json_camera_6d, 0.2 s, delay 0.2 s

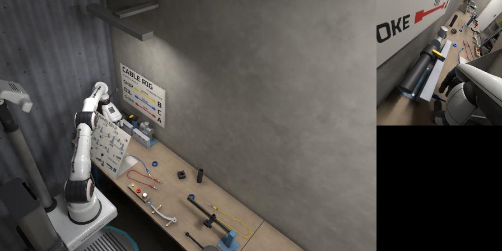R -511 -7 1996, -16 57 80, 65 67 -35, 11, tips 24 44 155, 25 89 157, 9 62 106, -14 57 94, -30 56 84. Base. Camera 1439, 8 -73 -68
{"arm": {"position": [-0.511, -0.007, 1.996], "rotation": [0.741, -0.471, 0.480, 0.653, 0.672, -0.349], "gripper": 0.011, "thumb": [0.024, 0.044, 0.155], "index": [0.025, 0.089, 0.157], "middle": [0.009, 0.062, 0.106], "ring": [-0.014, 0.057, 0.094], "little": [-0.030, 0.056, 0.084]}, "base": [0.000, 0.000, 0.000]}

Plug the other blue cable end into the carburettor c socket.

{"arm": {"position": [-0.483, -0.008, 1.936], "rotation": [0.931, -0.223, 0.288, 0.346, 0.789, -0.508], "gripper": 0.011, "thumb": [0.024, 0.043, 0.155], "index": [0.024, 0.090, 0.157], "middle": [0.009, 0.062, 0.106], "ring": [-0.014, 0.057, 0.094], "little": [-0.030, 0.055, 0.084]}, "base": [0.000, 0.000, 0.000]}
